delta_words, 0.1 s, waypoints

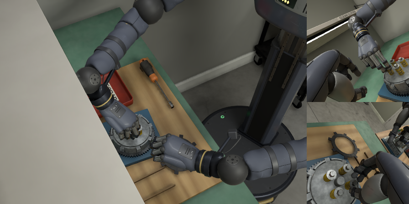R -82 1004 589, 0 100 0, 85 0 -53, 15, tips 15 32 124, 24 62 125, 6 62 126, -10 40 66, -21 39 59. L 13 936 486, -56 79 26, 72 62 -33, 13, tips 15 -27 124, 15 -66 125, 7 -43 74, -10 -40 66, -21 -39 60. Base. Camera 1117, 0 82 57, 100 0 0

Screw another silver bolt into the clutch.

R down 2 near 1 ccw 13 close 10t500504500i500496500m500494500r500500500l500499499 L right 0 tipaway 0 open 1t500500500i500500500m500501499r500500500l500500499 B500500500
